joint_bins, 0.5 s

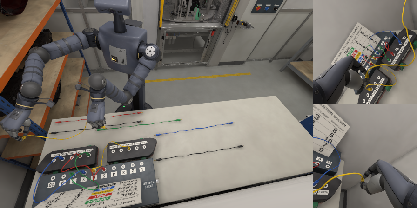R joints 91 26 -86 73 43 -57 49, 764 -134 274, 36 -10 -93, 93 15 34, 1, tips 14 35 124, 16 58 125, 7 45 63, -10 43 56, -22 42 51. L joints 48 -14 -7 105 -28 -115 -1, 581 151 274, 2 16 -99, -99 -16 -5, 1, tips 14 -35 124, 16 -58 126, 6 -45 64, -10 -43 56, -22 -42 51. Torso joints 742. Base. Camera 812 496 908, -58 -17 -79, -35 93 6

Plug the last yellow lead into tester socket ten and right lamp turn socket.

128 131 129 132 128 127 129 1 128 128 128 128 128 128 128 128 128 128 128 128 128 128 128 128 127 126 130 126 126 128 0 128 128 128 128 128 128 128 128 128 128 128 128 128 128 128 128 146 130 164
